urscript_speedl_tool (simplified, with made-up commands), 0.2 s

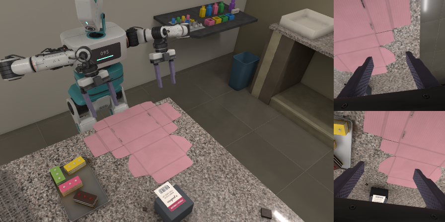R -231 808 892, 31 91 -29, 71 -2 70, 106. L 51 808 1113, 21 90 -37, 85 2 53, 70. Base. Camera 1044, 4 67 74, 100 -6 0

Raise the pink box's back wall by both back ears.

right: speedl(in_tool([-0.041, -0.023, 0.215, -0.03, 0.50, 0.14]), a=5)
right: rq_move(74)
left: speedl(in_tool([-0.043, -0.002, 0.216, 0.03, 0.52, -0.12]), a=5)
left: rq_move(116)
set_base([0.000, 0.000, 0.00])
